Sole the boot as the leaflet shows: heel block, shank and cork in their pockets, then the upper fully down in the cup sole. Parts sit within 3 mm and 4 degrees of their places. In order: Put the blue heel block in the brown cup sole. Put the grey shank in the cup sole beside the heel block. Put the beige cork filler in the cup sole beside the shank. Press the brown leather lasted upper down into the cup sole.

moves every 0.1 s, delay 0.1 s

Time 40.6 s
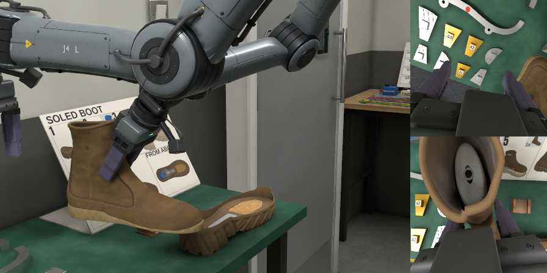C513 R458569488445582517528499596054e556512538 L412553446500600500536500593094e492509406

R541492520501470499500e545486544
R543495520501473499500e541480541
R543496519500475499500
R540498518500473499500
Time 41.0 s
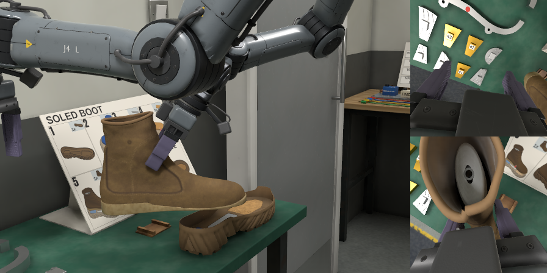C513 R477568496445583493485498599055e574504556 L412553447500600500536500593094e492509406

R537499516501470499500
R537500515501468498500
R538500516501468498500
R536500517501472499500
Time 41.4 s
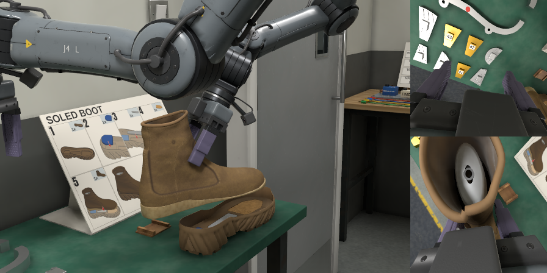C513 R494569502457585469441499580055e584491567 L412553446500600500536500593094e492509406

R531500515501476499500
R523499510500483499500
R514498507500489500500
R509498504500494500500
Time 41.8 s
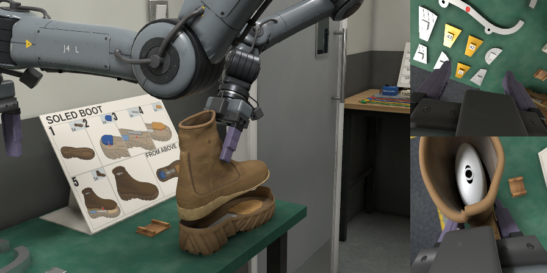C513 R505570507468585459421500561054e588484571 L412553447500600500536500593094e492509406

R505498504500497500500e499494503
R502498502500498500500e498496502
Re498498501
hold
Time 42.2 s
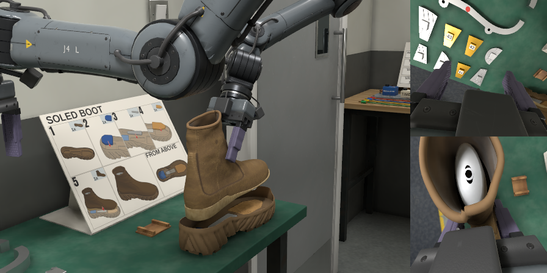C513 R506571507470586458419500558054e588483572 L412553447500600500536500593094e492509406

hold
R501501501500501501500
R501506501501502501500
R502510501
